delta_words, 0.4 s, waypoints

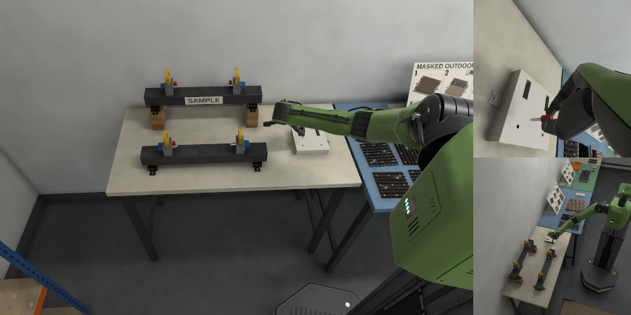R 285 901 889, 50 86 -11, 26 -2 96, 0, tips 15 35 124, 16 56 126, 7 44 63, -10 42 56. Base. Camera 1006, 1 77 64, 100 -2 0

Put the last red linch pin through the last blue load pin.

R left 36 up 151 away 56 tipnear 1 cw 5 tipright 1t502517494i503482493m500500500r500500500 B500500500
